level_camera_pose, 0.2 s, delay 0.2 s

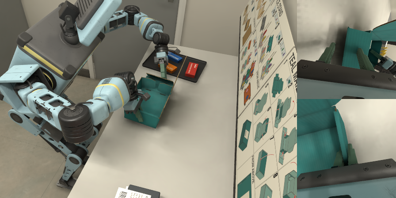R 5 846 785, 36 92 -12, -33 0 -95, 9. L 119 834 1075, 10 66 -75, -23 -72 -66, 59. Base. Camera 893, 3 68 73, 100 -4 0
R501711446536592488467500405009 L530708519510566425477428434059 B500500500

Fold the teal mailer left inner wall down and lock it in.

R501711447537592488468501405005 L524704503512570430476433429059
